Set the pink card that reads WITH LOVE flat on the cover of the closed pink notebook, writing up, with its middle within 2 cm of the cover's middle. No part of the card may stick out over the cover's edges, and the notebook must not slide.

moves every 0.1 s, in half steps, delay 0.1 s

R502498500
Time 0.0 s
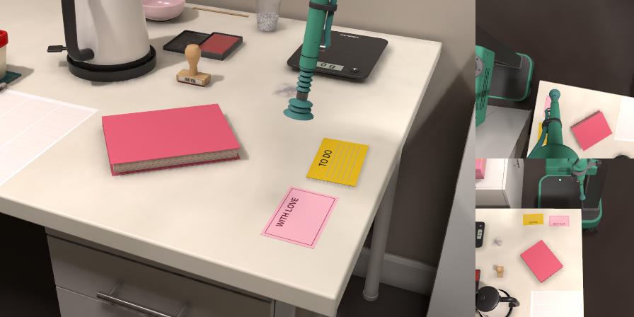C532 R516582405488599489401488505040e609466386

R505504509
R507516523502500498500
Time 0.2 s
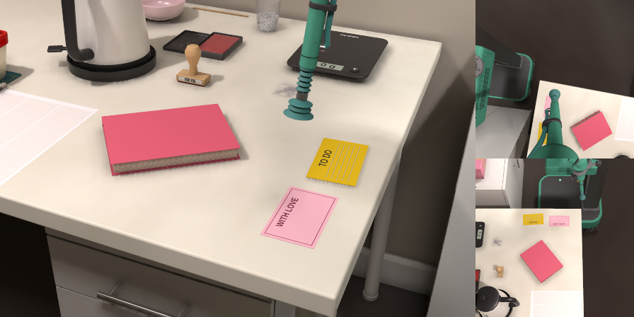C532 R516582405488599489401488505040e609466386

R513532544504500496500
R517548560507500495500
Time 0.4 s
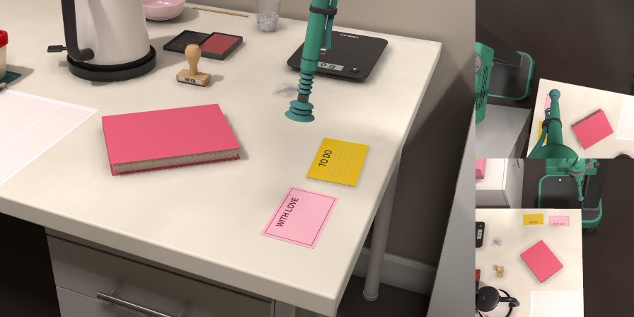C532 R517585408489599490401489505040e608466387

R518560569507500495500
R518568572507500495500
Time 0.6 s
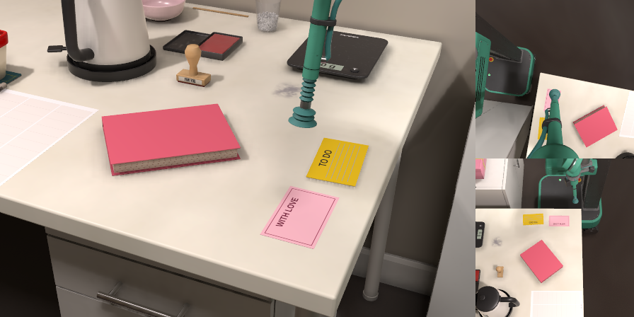C532 R519591415491599492400492505040e605467390

R518576569509500493500
R517584560509500493500
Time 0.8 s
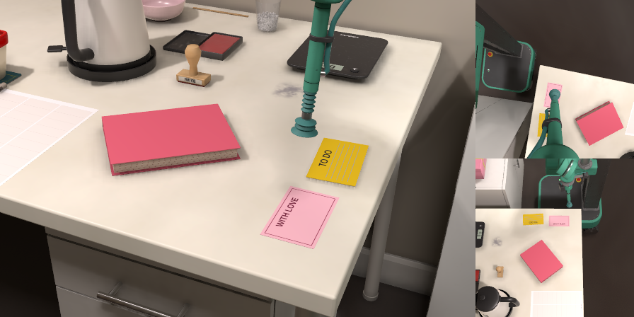C532 R521599423494600494400494505040e600470393

R514588552507500495500
R513592542507500495500
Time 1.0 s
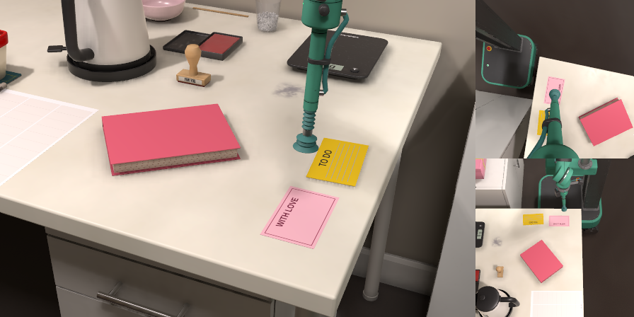C532 R522609430497600496400497505040e595473397

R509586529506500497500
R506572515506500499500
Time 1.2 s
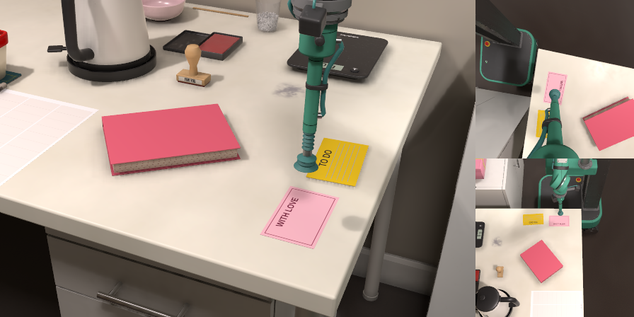C532 R524620434499600498400499505040e589478401

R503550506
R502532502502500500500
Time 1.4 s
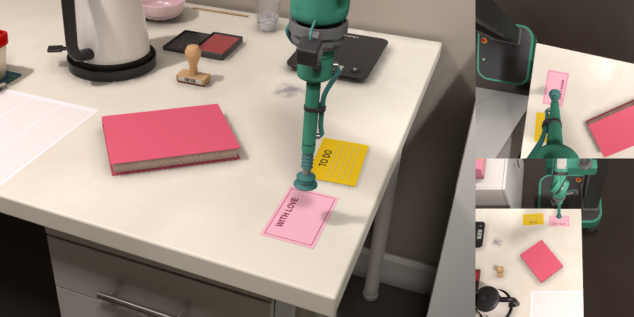C532 R524627435500600499400500505040e585482404

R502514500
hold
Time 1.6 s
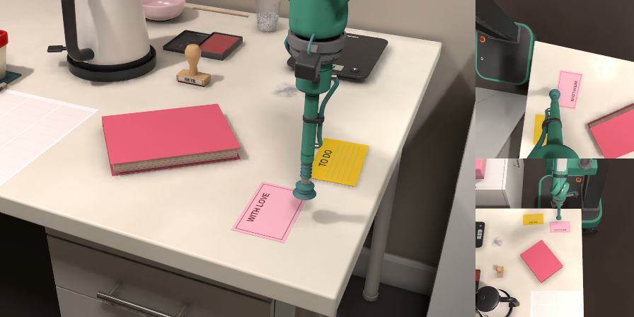C532 R524630436500600499400500505040e583484405

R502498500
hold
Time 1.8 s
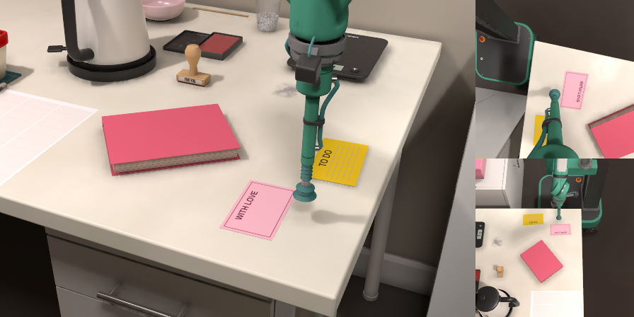C532 R524630435500600500400500505040e583484405

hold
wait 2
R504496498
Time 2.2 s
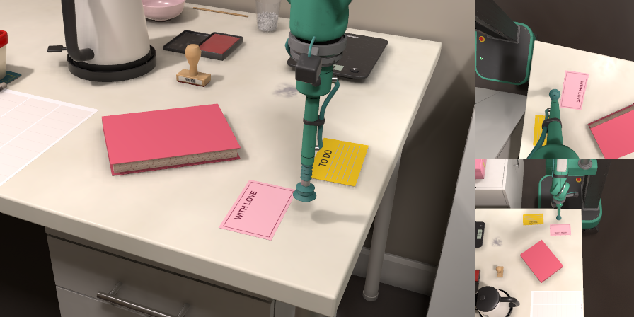C532 R524630436500600500400500505040e583484405

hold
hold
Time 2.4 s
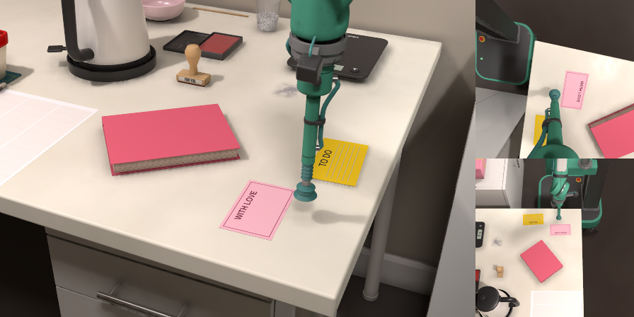C532 R524630435500600500400500505040e583484405

hold
R485496504
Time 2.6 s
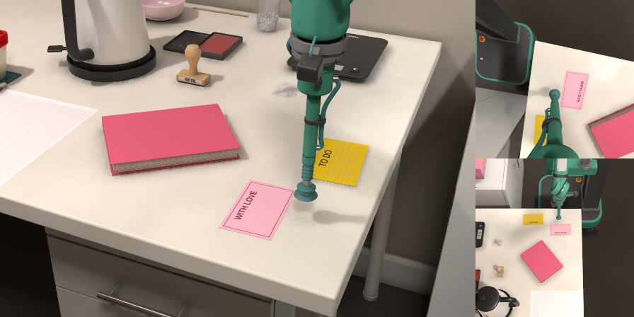C532 R524630435500600500400500505040e583484405

R467494508
R446496514
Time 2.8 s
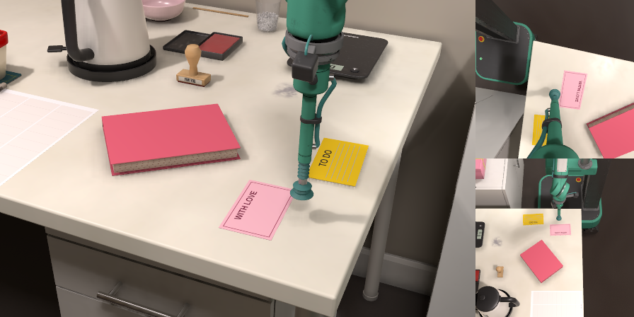C532 R522630436500600500400500505040e582484405

R438500517500500500460
R450518512
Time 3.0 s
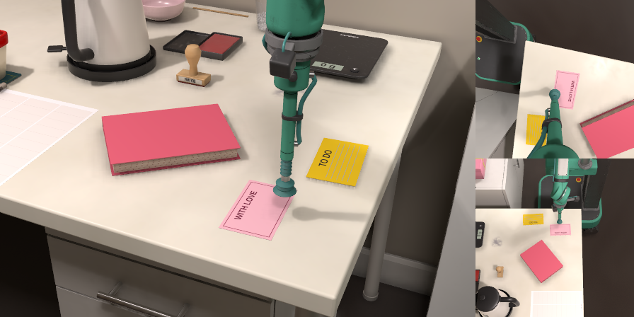C532 R515630438500600500400500505040e579486406

R471532507
R488528503
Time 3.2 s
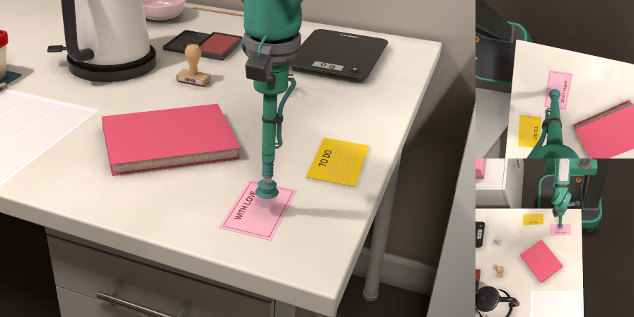C532 R510633439501600499400501505040e574490408

R496518502
R500512500
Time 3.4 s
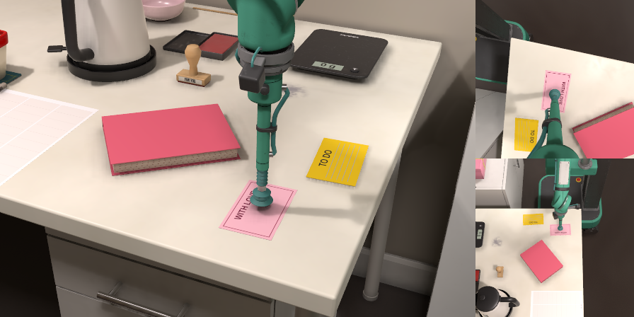C532 R509636439501600499400501505000e572493408

R502512500
R502512500
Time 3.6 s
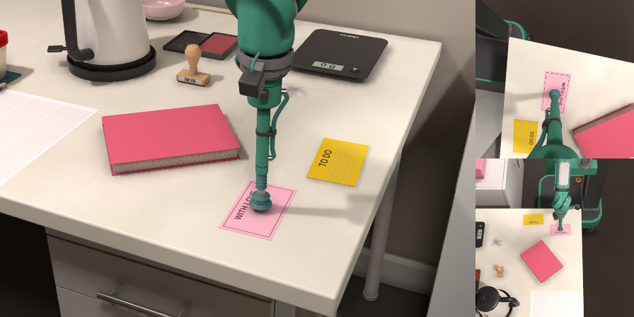C532 R509637439500600500400500505000e571494409

R502510500
R502504498
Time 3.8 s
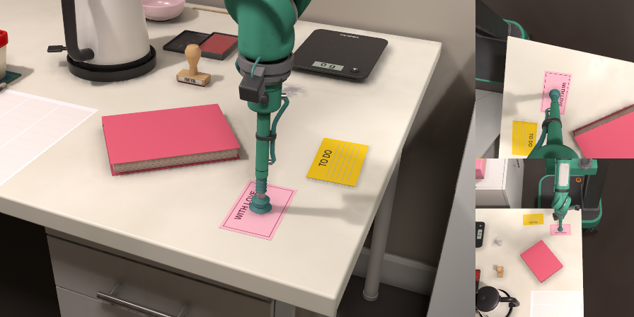C532 R509639439500600500400500505000e571494409

hold
hold
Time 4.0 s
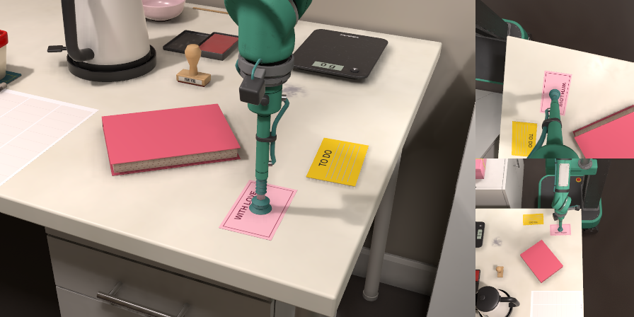C532 R509639439500600500400500505000e571495409

hold
R502486500
R502468500
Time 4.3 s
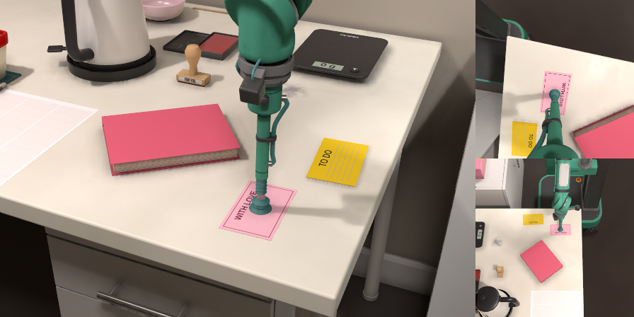C532 R509639439500600500400500505000e571495409

R500450504
R497446508
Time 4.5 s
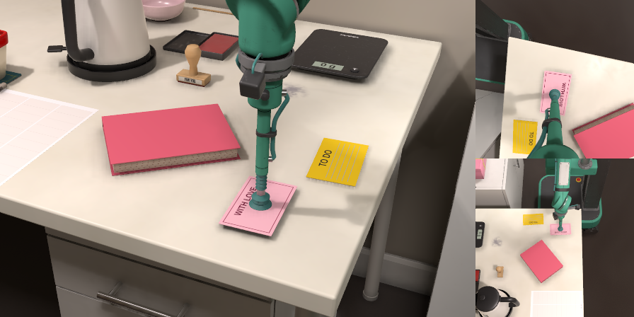C532 R509636439500600500400500505000e572493408

R490452513
R488466515
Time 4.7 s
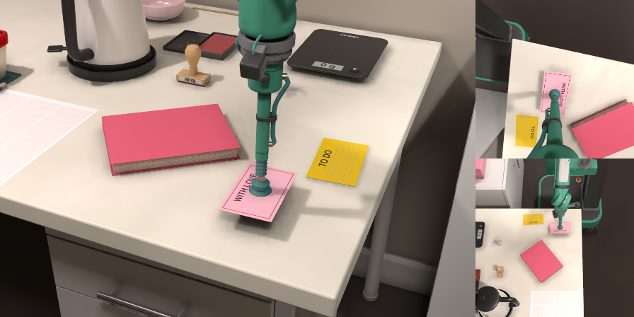C532 R508630440500600500400500505000e574490408

R495482509
hold
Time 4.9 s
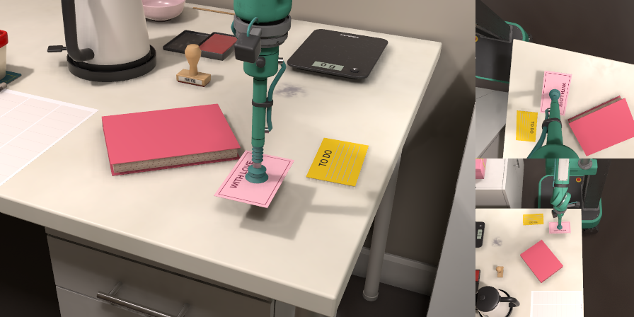C532 R507626441500600500400500505000e574490408

R502498500
hold
R500498502500502500500
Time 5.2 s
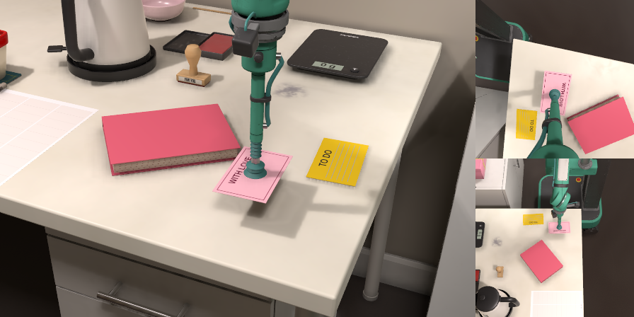C532 R507626442500600500400500505000e574489408

R495494509500508500500
R486490519500514500500
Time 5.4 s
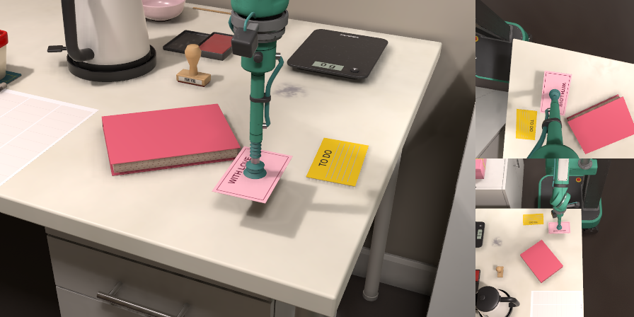C532 R506626442500600500400500505000e574490408

R474486533500522500500
R467484545502530500500
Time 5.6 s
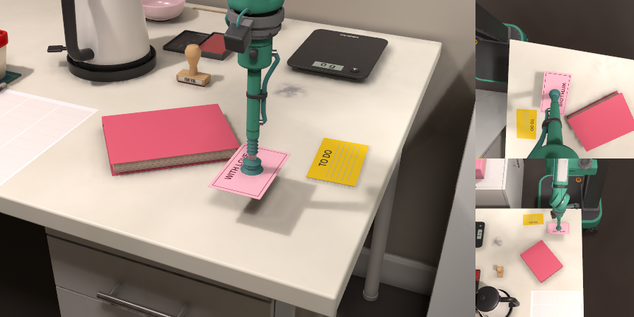C532 R505625444500600500401500510000e573490409

R462486552502534502500
R458488552500536502500
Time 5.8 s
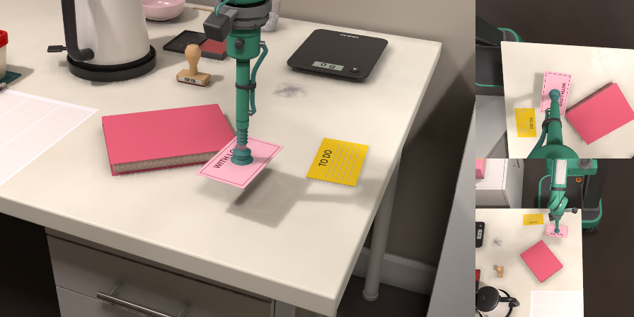C532 R501623449501600500402501522000e571493412

R456488553500536502500
R457490556502536500500
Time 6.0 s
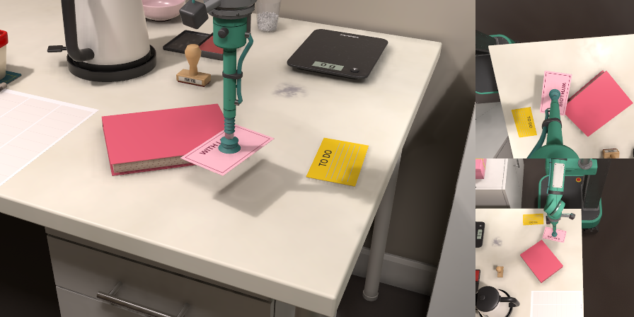C532 R496622455500600499406501535000e568496415

R459494556502538500500
R457496556502538502500
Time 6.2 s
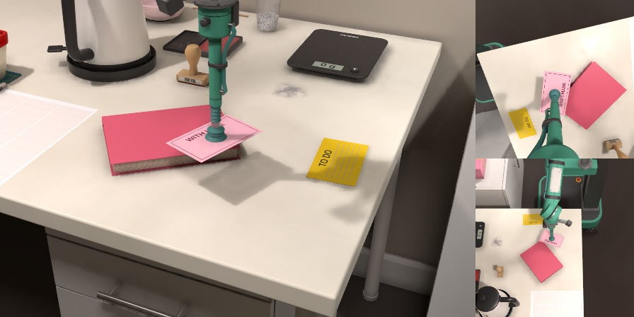C532 R491621461501600499412501548000e565501418

R457500556502536502500
R458502554502536502500
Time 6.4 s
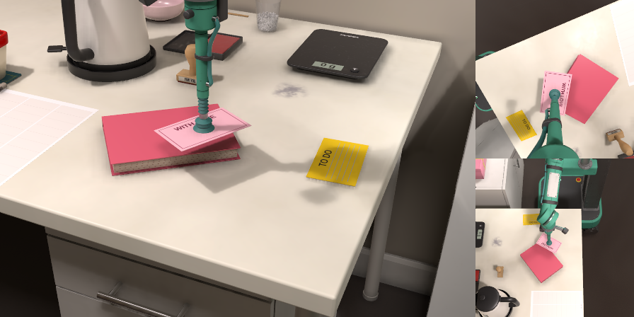C532 R486621467501600500420501560000e562507422

R460510550502534502500
R463512546502532502500
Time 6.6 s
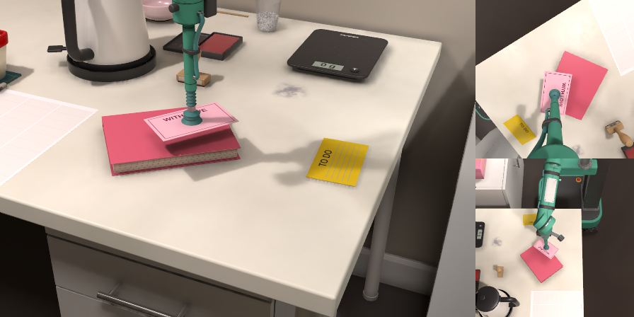C532 R481622473501600500429501571000e558514425

R469522541502526502500
R474536535500518502500
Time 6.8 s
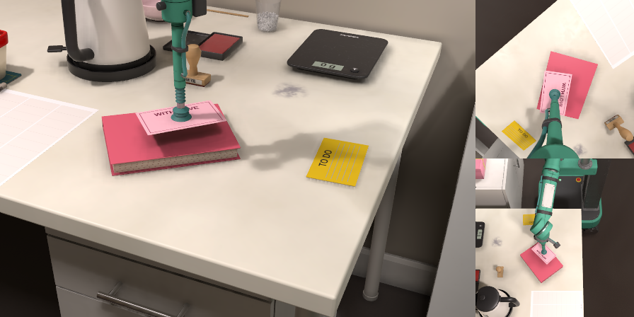C532 R477623478500600500439501579000e555522428

R481540526500510502500
R490534513
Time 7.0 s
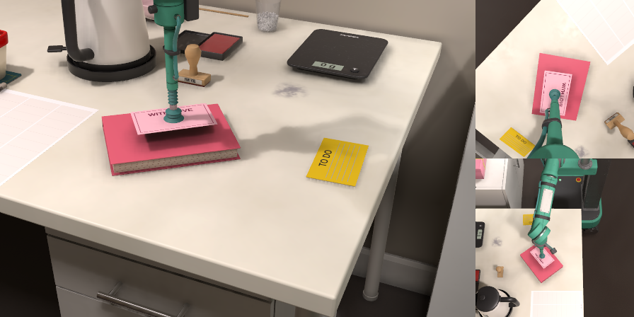C532 R474627482500600499445501583000e553531431

R496520504
R500514500
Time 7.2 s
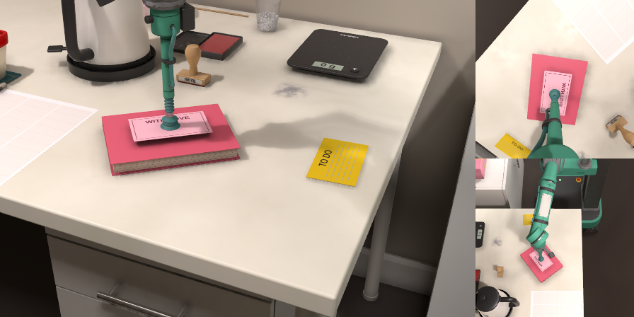C532 R473631484500600499446501584000e552536432

R502508498
R502502498
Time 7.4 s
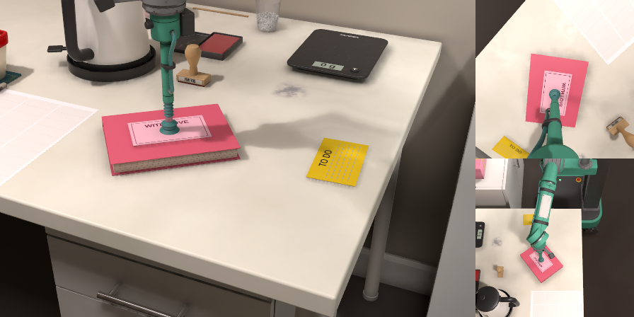C532 R472633484500600500446500584000e552537432

hold
hold
R502502498500500498530
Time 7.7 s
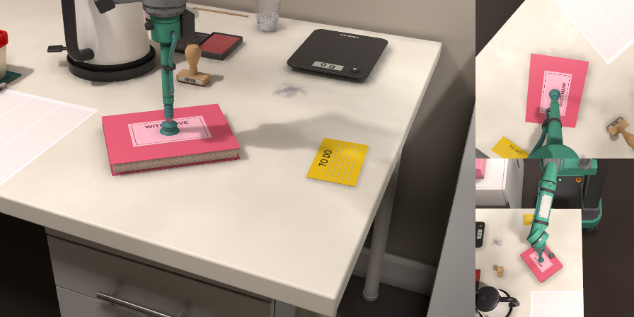C532 R473633484499600500446500584000e552537432

hold
R502502498500500500500
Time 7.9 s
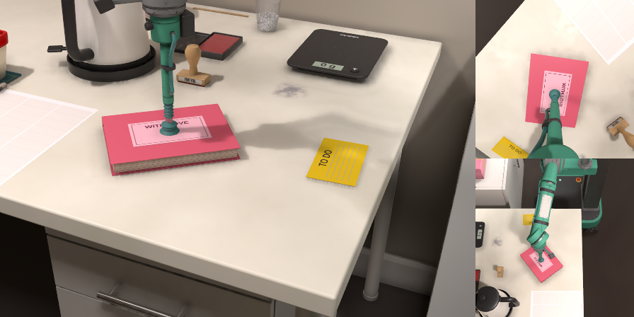C532 R473633484500600500446500584000e551537432

hold
hold
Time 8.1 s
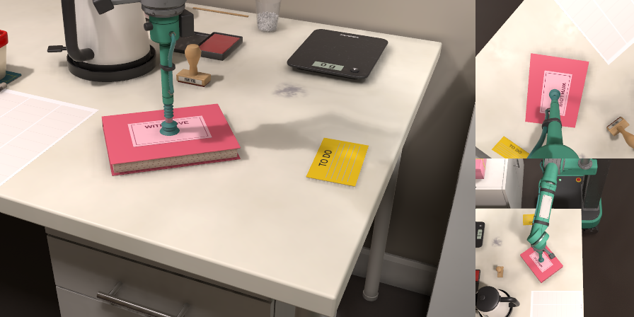C532 R473634484500600500446500584040e551538432

hold
R502488498502500504500
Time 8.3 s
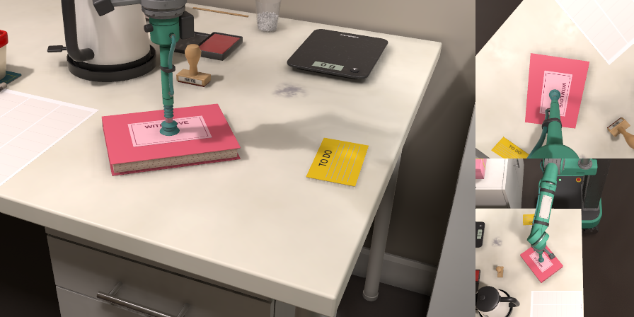C532 R473634484500600500446500584040e551537432

R502472498505500509500
R502462500511500513500
